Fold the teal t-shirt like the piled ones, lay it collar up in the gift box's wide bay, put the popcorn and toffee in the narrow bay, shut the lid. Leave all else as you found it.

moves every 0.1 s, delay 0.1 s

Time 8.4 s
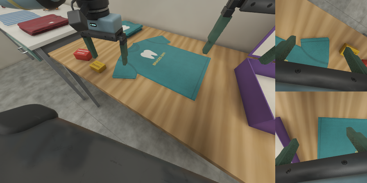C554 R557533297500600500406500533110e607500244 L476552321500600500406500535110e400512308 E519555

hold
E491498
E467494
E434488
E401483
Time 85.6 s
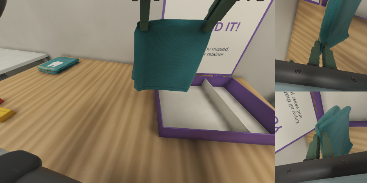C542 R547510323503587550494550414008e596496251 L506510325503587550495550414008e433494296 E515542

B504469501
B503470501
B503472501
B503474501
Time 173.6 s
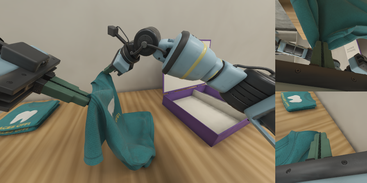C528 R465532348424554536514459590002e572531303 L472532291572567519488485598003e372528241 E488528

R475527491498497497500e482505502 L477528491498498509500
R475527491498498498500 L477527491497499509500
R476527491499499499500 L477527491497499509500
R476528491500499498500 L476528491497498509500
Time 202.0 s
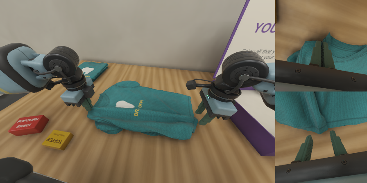C542 R564581298500600500521500598040e622531248 L448583313500600500513500599003e376536285 E512542

R501488484500502500500
R499493482499504500500
R496496481499505500500
R494497480500506500500
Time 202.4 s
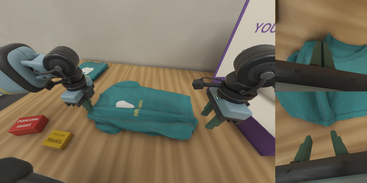C542 R563577291500600500525500597043e624530245 L448583313500600500513500599003e376536285 E512542

R492497478500506500500
R491498477500505500500e502494495
R492499482500504500500e501495497
R494500488499503500500e500496499
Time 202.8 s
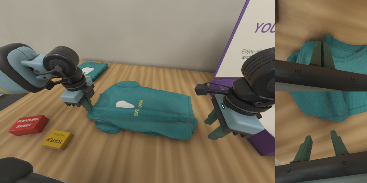C542 R560576282500600501533499594043e625528243 L448583313500600500513500599003e376536285 E512542

R497501494e500499500
hold
hold
hold
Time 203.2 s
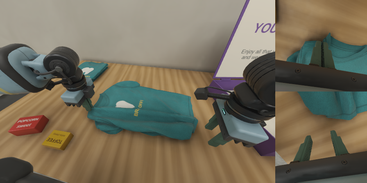C542 R559576280500600500535500594043e625528243 L448583313500600500513500599003e376536285 E512542

R500500501500501500500
R499500503500503500497
R498501506500505500500
R497502508500507500497
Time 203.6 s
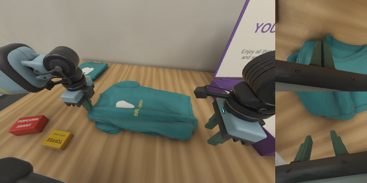C542 R558576281500600500539500592040e624528244 L448583313500600500513500599003e376536285 E512542

R497503509500508500500
R497505509500508500500
R497506508501508500500
R497507508501509500497
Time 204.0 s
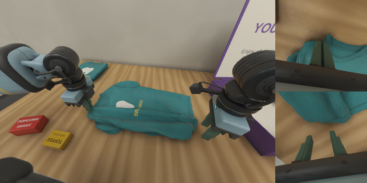C542 R557578285500600500550500587039e623528246 L448583313500600500513500599003e376536285 E512542

R496508508500509501500
R496510507500508501500
R497516506500507500500
R497520505500505500500
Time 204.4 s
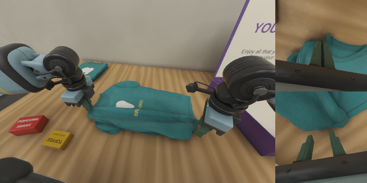C542 R556583288500600500560500580036e621531249 L448583313500600500513500599003e376536285 E512542

R498517503500503500500
R500511500500501500497
R500505500
hold
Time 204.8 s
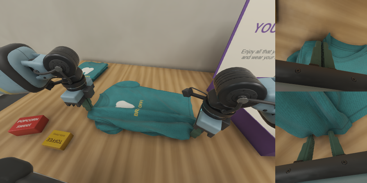C542 R555588289500600500562500578033e621533250 L448583313500600500513500599003e376536285 E512542

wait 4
R500501500
R500504500
R500506500
R500506500
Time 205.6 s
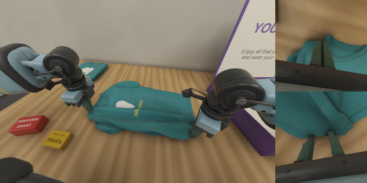C542 R555590289500600500562500578033e621534250 L448583313500600500513500599003e376536285 E512542

R500505500
hold
R500504499
hold
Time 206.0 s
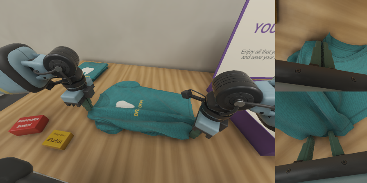C542 R555590289500600501562499578033e621534250 L448583313500600500513500599003e376536285 E512542

R500503500
hold
hold
R500503500499500500494
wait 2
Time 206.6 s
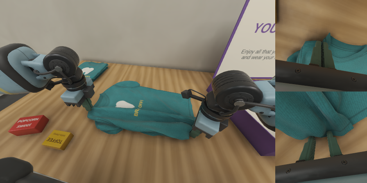C542 R555590289500600501563499578027e621534250 L448583313500600500513500599003e376536285 E512542

hold
R500503499500500500494
R499503499
hold
hold
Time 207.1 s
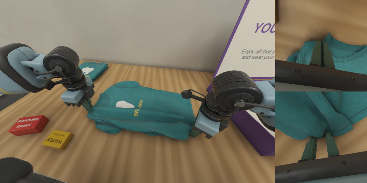C542 R555590289501600501563499578021e621534250 L448583313500600500513500599003e376536285 E512542

R500503499499500501495
hold
hold
hold
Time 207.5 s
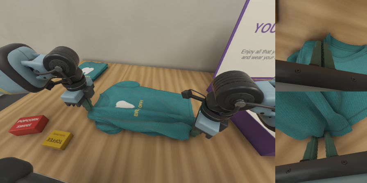C542 R555590289500600501563499578017e621534250 L448583313500600500513500599003e376536285 E512542

R499503499499500500493
hold
hold
hold
R500503500499499500497
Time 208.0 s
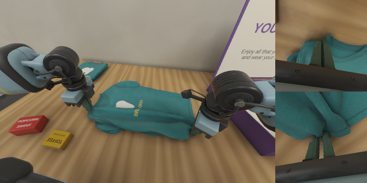C542 R555590289500600501563499578010e621534250 L448583313500600500513500599003e376536285 E512542

hold
R499503499499500500503
hold
R500503500500500500495
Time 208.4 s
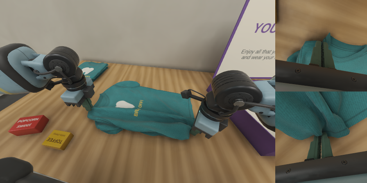C542 R555590289500600500563500578005e621534250 L448583313500600500513500599003e376536285 E512542

R500503500
hold
hold
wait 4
R500499499499498500500 L500498500
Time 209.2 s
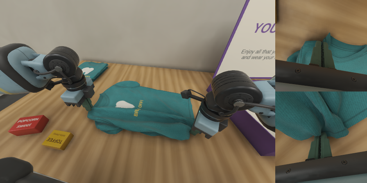C542 R555590289500600501563499578002e621534250 L448583313500600500513500599003e376536285 E512542

R501495499499496500500 L500496500
R502490500499494501500 L500494501
R504485500499492501500 L501492501
R504483500499491500500 L501491500
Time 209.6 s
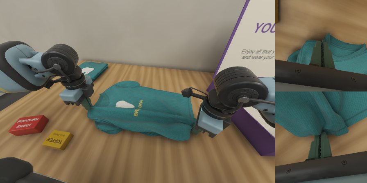C542 R556586288499600499555501583002e621533249 L448581313500600500513500599003e376536286 E512542

R504484500500490500500 L500490500500501500500
R504485500500490500500 L500490500
R504485500500490500500 L500491500
R504485500500491500500 L500491500
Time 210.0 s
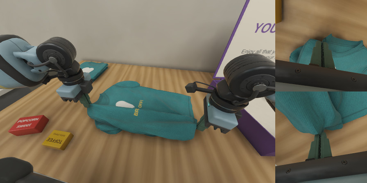C542 R557579288499600499542501591002e622530248 L448577313500600500514500599003e376534286 E512542

R504486500500491500500 L500491500
R503490500500493500500 L500493500499501500500
R503494500500495499500 L500496501
R501497500 L500498501
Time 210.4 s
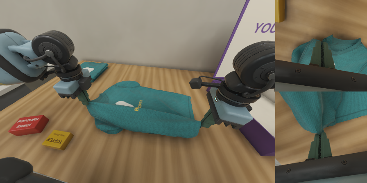C542 R559574288500600499532501595002e622529247 L448574313500600500515500599003e377533286 E512542

R500499500500499500500
hold
hold
hold
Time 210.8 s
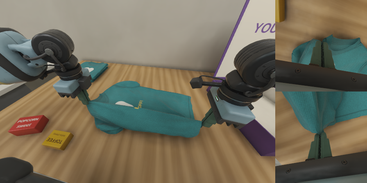C542 R559574288500600499532501595002e622529247 L448573313500600500515500599003e377533286 E512542

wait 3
R500499501 L500499500
R500497501 L500496501501500500500
R500493502501499500500 L500493503501501500500e501493499
R500491502e499493499 L501490504501502499500
R501488503502498500500 L501486505502502499500
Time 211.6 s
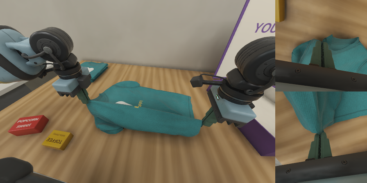C542 R559572289500600500531500595002e622527247 L448571314500600501516500599003e377530286 E512542

R501485505503498499500 L501484507503502500500
R501485507502498499500 L502484508503502500500
R501485508502497499500 L502483510503503500500
R501486508503497500500 L502483510502503499500
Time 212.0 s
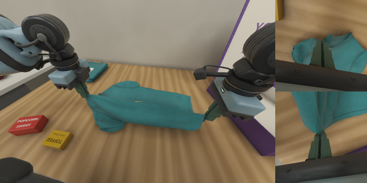C542 R559566291501600503529497596002e621524247 L449565317501600504518496598003e378529286 E512542

R502486508503498500500 L502484511502502499500
R502486508503498499500 L502485511503501500500
R502486510 L502485513503501500500
R502487511502499499500 L502486514503500499500
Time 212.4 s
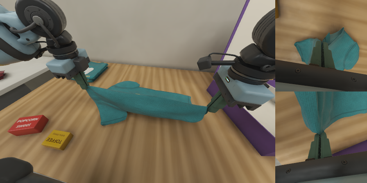C542 R560559295501600507525492597002e620521248 L450557322502600508522492597003e381525288 E512542

R502488512503499499500 L503487515
R503488512503499499500 L503487515503500500500
R503489513502498499500 L503488515503500500500
R503490513502499500500 L503489516503500499500
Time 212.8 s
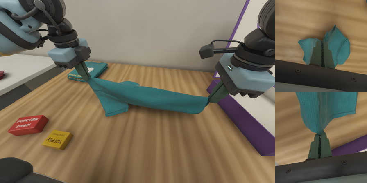C542 R561554300502599511523489597002e618519249 L451551329503599512521488597003e385523290 E512542

R503491514503499500500 L503490517503500499500
R503492515504499499500e496494502 L504491517503500500500
R503494515504500499500e496494502 L504492517503500500500
R503495515503500499500 L503493518503500499500
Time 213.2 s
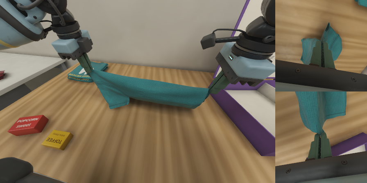C542 R563550307503599515522484596002e616518251 L453547336503599516521484596003e388522292 E512542

R503496515503500499500 L503494517503500499500
R503496513503500500500 L503495515503500500500
R502497510502500500500 L502496512
R501498507 L501498508501500500500
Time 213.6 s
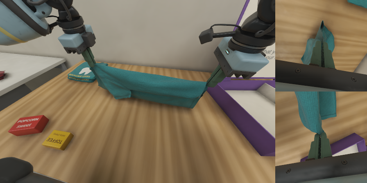C542 R564549312504598519522481596002e615518252 L455545342504598519521480596003e391521294 E512542

R500500505501500499500 L501499505501500499500
hold
hold
hold
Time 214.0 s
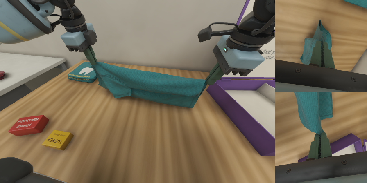C542 R564549314505598520522479595002e614518253 L455544345505598520521479596003e392521294 E512542

hold
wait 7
R500500499 L500501499
R500501497 L499502497
R500503495 L499504495
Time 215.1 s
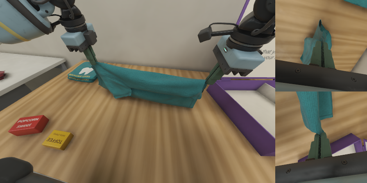C542 R564549314505598520522479595002e614518252 L455545344505598520521479596003e392521294 E512542

R500505493 L499505492501500500500
R499508490501499500500 L499508489
R498509488 L499509487
R499511486 L499511485
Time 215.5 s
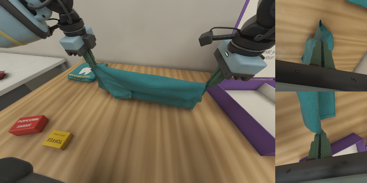C542 R564551310505598521521478595002e617519250 L455548340505598521521478595003e388523293 E512542

R499512484501500500500 L498513483501501501500
R499513484 L498515482
R499513484 L498515483e488504492
R499513484 L498514484
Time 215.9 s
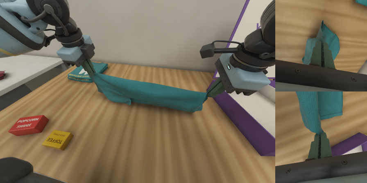C542 R563557304505597523521477595002e621522247 L454553333504597522522477595003e383525290 E512542

R499513484 L499514483
R499514485 L498516483
R499514485e507503492 L498515484
R498514485 L498515484
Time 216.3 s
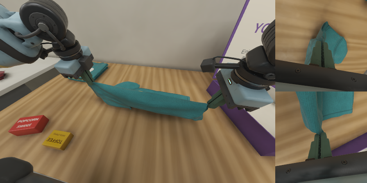C542 R563563297505597522521477595002e624524244 L453560326504597522522477595003e379528287 E512542

R499513485 L499516484
R499514485 L498516484
R499515485 L498515484
R499515485 L498515484
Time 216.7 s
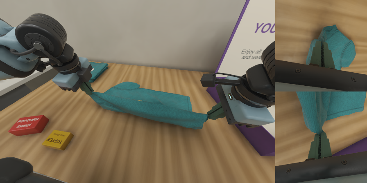C542 R562568291505597522521477595002e625526242 L452566320504597522522478595003e377530285 E512542

R499514485499500501500 L499516484
R499514485498500501500 L499516483499500500500
R499514485 L499515483
R499514485499500500500 L499515484498500500500
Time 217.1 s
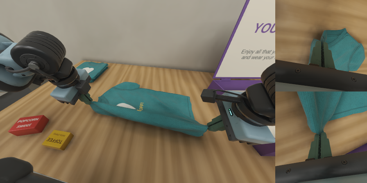C542 R561575284504598521521479595002e628530239 L451574311504598521522478595003e373534283 E512542

R500514485498500500500 L499516483
R500515485 L499516483e496502496
R499514485e503502495 L499515484499500501500
R499513486 L499513485
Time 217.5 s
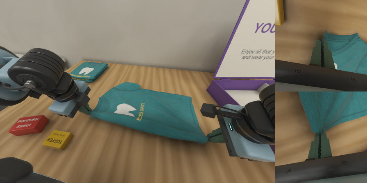C542 R561582277504598519521480596002e629532237 L451580304504598520522480596003e372535281 E512542

R499511488 L498512487
R500509490 L498510489
R500507493 L499508492
R500505496 L500505495
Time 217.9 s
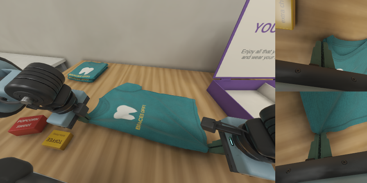C542 R560586272504598519521480596002e630534235 L450585299504598519522481596003e371537280 E512542

R500503498499500500500 L500503497
hold
hold
hold
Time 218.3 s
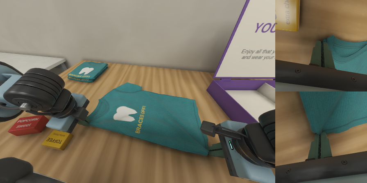C542 R560587271504598518521481596002e631534235 L450587298504598519522481596003e370537280 E512542

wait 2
R500501500500500500510 L500502501500500500510
R500502500500500500524 L501504501500499499523
hold
R500500501501500500516 L500500500500500500514
R500496500 L500496500
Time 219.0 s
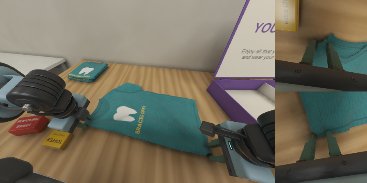C542 R560588271504598519521481596033e631534235 L450588298504598519521481596033e370538280 E512542

R500492500500500500506 L500492500500500500506
R500486501 L500486501
R500482503 L500482503
R502485504499500500500 L500485505499502500500
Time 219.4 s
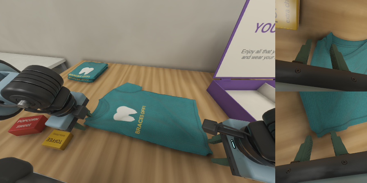C542 R560583272504598519522481596042e630532235 L450583298504598519521481596042e371536280 E512542

R503489506498500500500 L500489508498503501500
R506485512497501501500 L500486514497505502500
R508481517495502501497 L499482520496508502497
R508485521495502501500 L499486524495509502500
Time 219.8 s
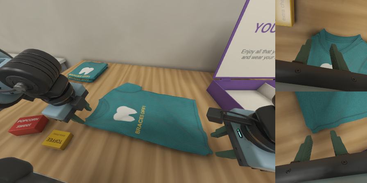C542 R563576276503599515523485596042e630530236 L450577303503599515527484595041e373534282 E512542

R508492525496502501500e495496507 L499492527495509502500e510494509
R508497527496501501500e494497509 L500497529496507502500
R508499528497500500500 L502499529497506501500
R507501528497500500500 L504501530497506501500
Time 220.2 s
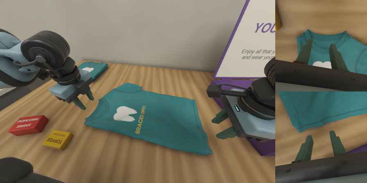C542 R566573287502600508525492597039e627529240 L450573315502600508539492592039e377532286 E512542

R506502530498500501500 L506502532498506501497
R506502532498500501500 L508502533498506501500
R505503532498500500500 L508503533498506501500
R504503533498500500500 L509504533498505501500
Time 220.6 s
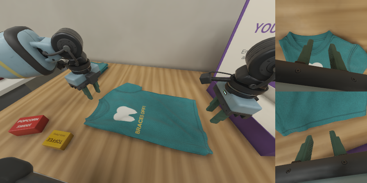C542 R569574300500600504525496597039e623530247 L453574329501600503547497588036e386533293 E512542

R503504531498500500500e486498517 L509505531498505501500
R503504523498500500500 L508504523498504500500
R502502514 L505502514499502500500
R500501506 L502500506
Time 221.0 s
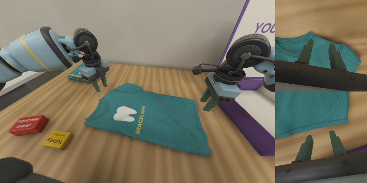C542 R571576311500600500525500597039e619530252 L457576340500600500553500585036e392533297 E512542

R500500502
L500500500
hold
L500501500
R499503501 L502503500500501500500
